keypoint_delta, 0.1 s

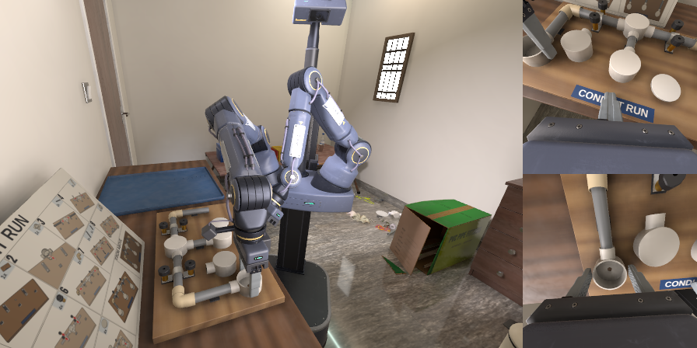R -13 432 427, 0 100 0, -35 0 94, 67. L -28 442 612, -57 72 -39, -57 -1 82, 0. Base. Camera 478, 1 36 93, 100 -4 0

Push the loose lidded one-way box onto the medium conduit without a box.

R493465506501499494497499505 L505516500510510503510510504 B500500500
